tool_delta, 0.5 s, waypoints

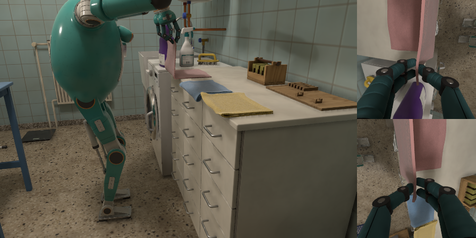R -23 72 1426, 31 95 7, 93 -32 19, 0, tips 0 -11 146, 12 5 147, -12 7 148. L -67 69 1652, 30 95 6, -93 31 -19, 0, tips 0 8 146, 12 -7 148, -12 -7 147. Base. Camera 1133, 0 34 94, 100 1 0

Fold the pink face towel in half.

R496536580520500500500t500516493i500488495m500487494 L503459581479500501501t500485493i500513494m500512494 B500500500
